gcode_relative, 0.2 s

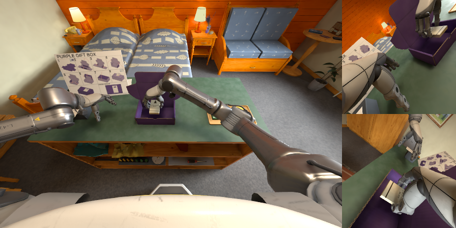R 598 96 108, 0 0 -100, 1 100 0, 52, tips 13 16 134, 25 85 135, 6 85 135, -11 85 131. L 549 356 129, 4 -2 -100, -93 35 -5, 104, tips 9 10 133, 25 -113 135, 6 -112 135, -11 -113 131. Base. Head 0 52. Camera 159 1 626, 60 0 -80, 0 -100 0

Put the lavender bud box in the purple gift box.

T1 G91 G1 X-0.3 Y1.1 Z-1.5 A0.0 B0.0 C0.0 S37.6
T1 M100 (thumb) -1.0 0.0 0.0
